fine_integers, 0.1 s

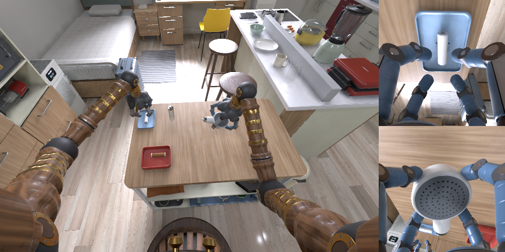R 706 -157 138, 22 22 -95, -76 65 -3, 87, tips 0 -54 178, 54 -1 178, 0 53 178, -53 0 178. L 797 313 97, 16 2 -99, -79 61 -12, 51, tips 0 35 178, 36 0 179, 0 -35 179, -35 0 179. Base. Head 2 53. Camera 112 3 861, 60 2 -80, 3 -100 0
70617,-15701,13772,-11883,25768,1537,8691,0,-5356,17775,5365,-68,17776,2,5295,17771,-5294,-49,17774,79729,31292,9696,-13249,26763,-865,5061,0,3481,17850,3570,12,17882,-39,-3540,17896,-3531,12,17856,0,0,0,305,9188

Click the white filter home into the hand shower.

70636,-15706,13799,-11878,25762,1552,7213,0,-2761,16823,1575,103,16277,143,1505,16179,-1495,-73,16174,80108,31430,8353,-13368,27334,-520,5510,0,3772,17851,3763,12,17881,-41,-3650,17902,-3820,12,17855,13,1,0,306,9163
